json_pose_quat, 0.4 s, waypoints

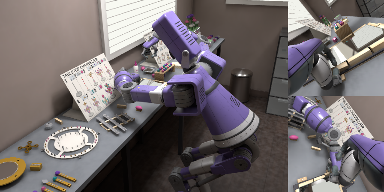R 470 -228 242, 0 0 -100, 71 71 0, 10, tips 18 29 106, 18 65 108, 7 44 74, -10 41 66. L 571 -233 24, 1 -33 -94, 0 94 -33, 2, tips 17 -33 107, 19 -56 108, 7 -44 65, -10 -42 57. Base. Camera -281 1309 827, 41 -79 -45, -89 -45 -3
{"right": {"position": [0.470, -0.228, 0.242], "rotation": [0.001, 0.382, 0.924, 0.000], "gripper": 0.010, "thumb": [0.018, 0.029, 0.106], "index": [0.018, 0.065, 0.108], "middle": [0.007, 0.044, 0.074], "ring": [-0.010, 0.041, 0.066]}, "left": {"position": [0.571, -0.233, 0.024], "rotation": [0.003, -0.002, 0.986, -0.169], "gripper": 0.002, "thumb": [0.017, -0.033, 0.107], "index": [0.019, -0.056, 0.108], "middle": [0.007, -0.044, 0.065], "ring": [-0.010, -0.042, 0.057]}, "base": [0.000, 0.000, 0.000]}

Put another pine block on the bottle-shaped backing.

{"right": {"position": [0.470, -0.229, 0.242], "gripper": 0.011, "ring": [-0.010, 0.041, 0.065]}, "left": {"position": [0.570, -0.232, 0.022], "rotation": [-0.029, -0.004, 0.986, -0.165], "gripper": 0.000, "thumb": [0.017, -0.037, 0.105], "index": [0.020, -0.052, 0.106], "ring": [-0.010, -0.040, 0.058]}, "base": [-0.001, 0.000, 0.000]}
